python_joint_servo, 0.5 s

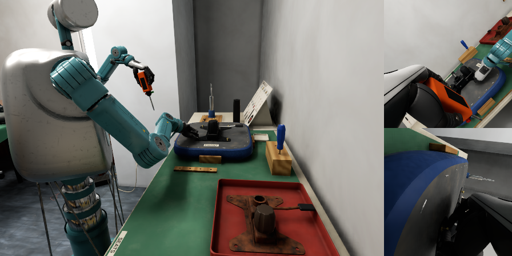R joints 40 13 -61 92 -17 -58 -6, 576 -34 81, 71 -41 -57, 51 86 0, 0, tips 18 35 106, 19 56 108, 7 44 67. L joints 40 61 -1 131 88 -83 4, 416 252 347, 15 -15 -98, -69 69 -21, 36, tips 15 -22 124, 21 -72 126, 4 -73 125. Torso joints 300. Base. Camera 44 -945 492, 45 83 -32, 87 -49 -5
right.servo_j([0.704, 0.224, -1.071, 1.609, -0.293, -1.013, -0.112])
right.gripper.move(0.000)
right.move_thumb(0.018, 0.035, 0.106)
right.move_index(0.019, 0.056, 0.108)
right.move_middle(0.007, 0.044, 0.067)
left.servo_j([0.694, 1.068, -0.013, 2.279, 1.540, -1.440, 0.070])
left.gripper.move(0.036)
left.move_thumb(0.015, -0.022, 0.124)
left.move_index(0.021, -0.072, 0.126)
left.move_middle(0.004, -0.073, 0.125)
torso.move(0.300)
base.move(0.000, 0.000, 0.000)

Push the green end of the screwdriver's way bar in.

right.servo_j([0.699, 0.225, -1.072, 1.611, -0.298, -1.013, -0.110])
right.move_thumb(0.017, 0.037, 0.106)
right.move_index(0.020, 0.053, 0.106)
left.servo_j([0.698, 1.069, -0.015, 2.278, 1.542, -1.441, 0.071])
left.gripper.move(0.021)
left.move_thumb(0.019, -0.052, 0.114)
left.move_index(0.019, -0.048, 0.118)
left.move_middle(0.004, -0.066, 0.122)
